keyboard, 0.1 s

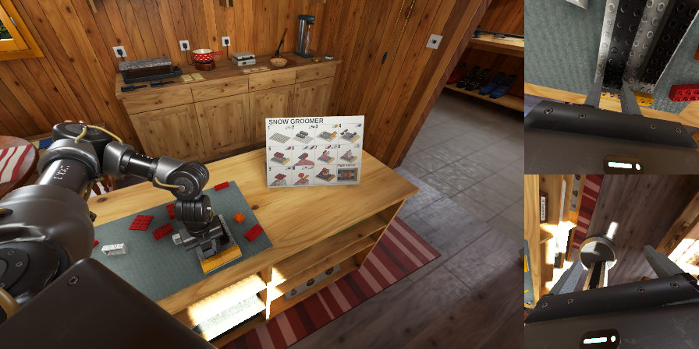R 462 309 135, 0 100 0, 88 0 -47, 110. L -175 638 350, 0 100 0, 88 0 48, 30. Base. Head 28 42. Camera 690, 0 67 74, 100 0 0

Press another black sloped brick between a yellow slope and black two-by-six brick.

L> f1 x10
